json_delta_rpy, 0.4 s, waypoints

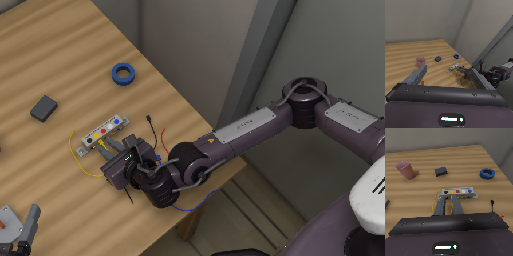R 548 133 881, 85 8 -53, 9 -100 0, 16. L 467 385 1089, 67 -65 -37, -61 -76 23, 110. Camera 144 334 1919, 28 -34 -90, -61 -78 10

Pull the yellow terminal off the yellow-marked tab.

{"right": {"position": {"x": 4.0, "y": 2.1, "z": -12.0}, "rotation": {"roll": -0.1, "pitch": 0.6, "yaw": -1.2}}, "left": {"position": {"x": -0.6, "y": -0.4, "z": 0.3}, "rotation": {"roll": 0.0, "pitch": -0.1, "yaw": 0.0}}}
